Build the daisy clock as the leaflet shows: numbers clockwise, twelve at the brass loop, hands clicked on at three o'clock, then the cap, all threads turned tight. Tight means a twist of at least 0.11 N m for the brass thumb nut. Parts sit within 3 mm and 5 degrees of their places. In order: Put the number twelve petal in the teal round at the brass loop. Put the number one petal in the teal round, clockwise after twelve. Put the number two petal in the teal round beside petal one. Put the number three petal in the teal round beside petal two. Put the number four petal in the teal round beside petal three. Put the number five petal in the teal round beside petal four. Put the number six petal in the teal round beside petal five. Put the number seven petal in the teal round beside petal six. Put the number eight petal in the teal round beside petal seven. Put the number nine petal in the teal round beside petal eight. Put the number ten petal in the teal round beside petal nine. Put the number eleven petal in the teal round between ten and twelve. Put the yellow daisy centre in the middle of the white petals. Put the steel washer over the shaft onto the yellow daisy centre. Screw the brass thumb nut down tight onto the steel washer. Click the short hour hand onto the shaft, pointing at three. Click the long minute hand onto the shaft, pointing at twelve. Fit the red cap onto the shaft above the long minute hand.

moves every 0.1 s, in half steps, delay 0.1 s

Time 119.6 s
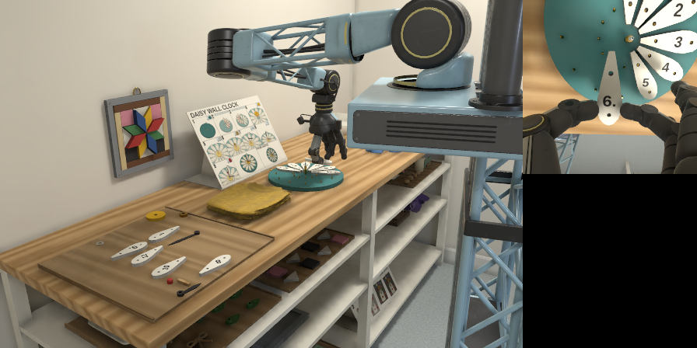C518 R554623650502600502558497581027t500473658i530595676m500524660r470595676e481523563

R509544506502500500500e512528510
R498522500
R500508498
hold
hold
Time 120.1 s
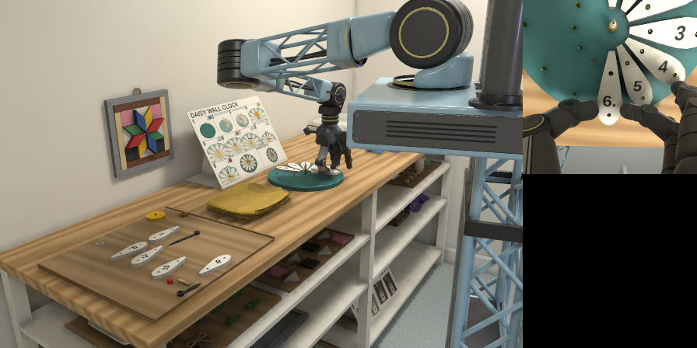C518 R558633654502600503558497581027t500473658i530595676m500524660r470595676e485529567

hold
hold
R498500498
hold
R498500498
hold
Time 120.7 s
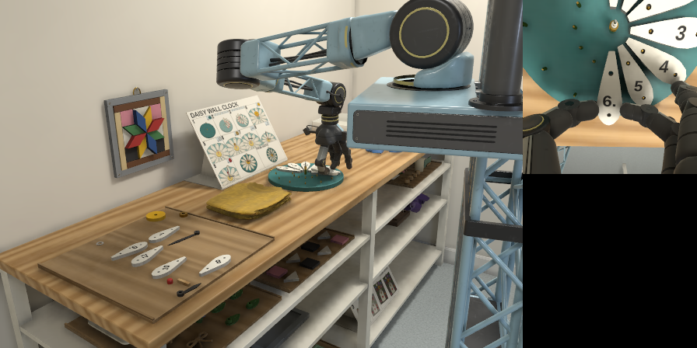C518 R558633653502600503558496581027t500473658i530595676m500524660r470595676e485529567

hold
Rt500509496i500514492m500485493r500514492
hold
Ri500514492r500514492
Ri500514491r500514491
Ri500513490r500513490
